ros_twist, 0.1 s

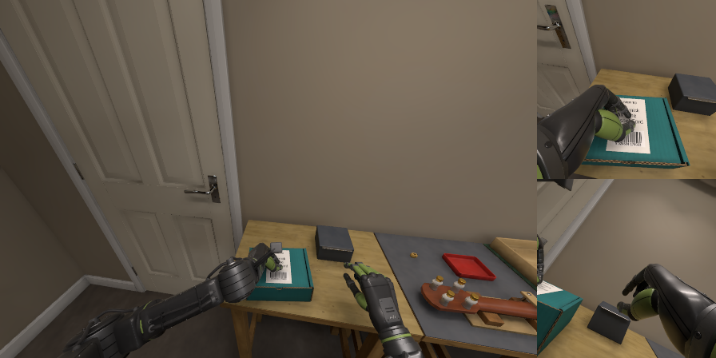R 449 -155 994, 85 31 -43, 44 5 90, 5, tips 15 32 125, 16 61 126, 6 44 74, -10 40 66, -22 40 59. L 481 40 944, 29 -56 -78, -89 -45 0, 0, tips 17 -37 123, 17 -56 124, 7 -44 69, -10 -40 62, -21 -40 56. Base. Camera 111 13 1450, 87 13 -48, 15 -99 0

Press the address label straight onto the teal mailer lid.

right_twist: {linear: {x: 0.004, y: -0.001, z: -0.002}, angular: {x: 0.00, y: 0.00, z: 0.00}}
right_gripper: {position: 0.005}
right_thumb: {thumb_x: 0.000, thumb_y: 0.000, thumb_z: 0.000}
right_index: {index_x: 0.000, index_y: 0.000, index_z: 0.000}
right_middle: {middle_x: 0.000, middle_y: 0.000, middle_z: 0.000}
right_ring: {ring_x: 0.000, ring_y: 0.000, ring_z: 0.000}
right_little: {little_x: 0.000, little_y: 0.000, little_z: 0.000}
left_twist: {linear: {x: 0.004, y: -0.001, z: 0.059}, angular: {x: 0.00, y: 0.00, z: 0.00}}
left_gripper: {position: 0.002}
left_thumb: {thumb_x: -0.002, thumb_y: 0.028, thumb_z: 0.010}
left_index: {index_x: -0.003, index_y: -0.030, index_z: -0.001}
left_middle: {middle_x: 0.000, middle_y: -0.001, middle_z: 0.026}
left_ring: {ring_x: 0.002, ring_y: 0.001, ring_z: 0.026}
left_little: {little_x: -0.005, little_y: 0.002, little_z: 0.009}
cmd_vel: {linear: {x: 0.000, y: 0.000}, angular: {z: 0.00}}
